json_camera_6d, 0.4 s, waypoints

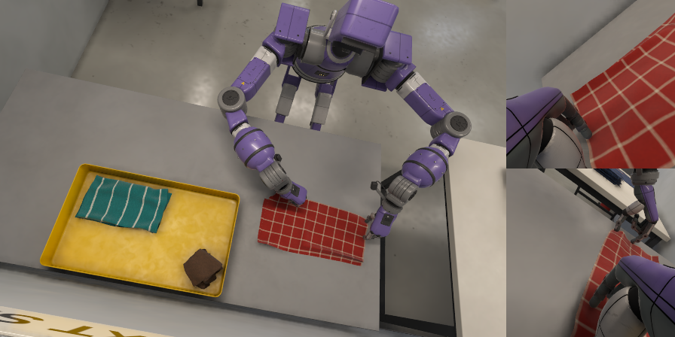R 143 110 1127, -13 36 92, 95 30 1, 30, tips 15 16 125, 14 79 125, 6 44 74, -10 40 66. L 424 225 1119, -12 36 93, 28 -88 38, 28, tips 15 -18 124, 14 -79 125, 6 -43 74, -10 -40 66. Base. Camera 1882, 12 -36 -93
{"right": {"position": [0.143, 0.110, 1.127], "rotation": [0.271, -0.884, 0.381, 0.954, 0.298, 0.014], "gripper": 0.030, "thumb": [0.015, 0.016, 0.125], "index": [0.014, 0.079, 0.125], "middle": [0.006, 0.044, 0.074], "ring": [-0.010, 0.040, 0.066]}, "left": {"position": [0.424, 0.225, 1.119], "rotation": [-0.954, -0.300, -0.003, 0.277, -0.884, 0.376], "gripper": 0.028, "thumb": [0.015, -0.018, 0.124], "index": [0.014, -0.079, 0.125], "middle": [0.006, -0.043, 0.074], "ring": [-0.010, -0.040, 0.066]}, "base": [0.000, 0.000, 0.000]}

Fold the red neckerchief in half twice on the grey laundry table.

{"right": {"position": [0.140, 0.111, 1.133], "rotation": [0.273, -0.885, 0.378, 0.953, 0.303, 0.020], "gripper": 0.010, "thumb": [0.015, 0.023, 0.125], "index": [0.015, 0.071, 0.125], "middle": [0.006, 0.044, 0.075], "ring": [-0.010, 0.039, 0.065]}, "left": {"position": [0.425, 0.226, 1.125], "rotation": [-0.955, -0.298, -0.002, 0.277, -0.890, 0.362], "gripper": 0.020, "thumb": [0.015, -0.023, 0.124], "index": [0.015, -0.074, 0.125], "middle": [0.006, -0.043, 0.074], "ring": [-0.010, -0.040, 0.066]}, "base": [0.000, 0.000, 0.000]}
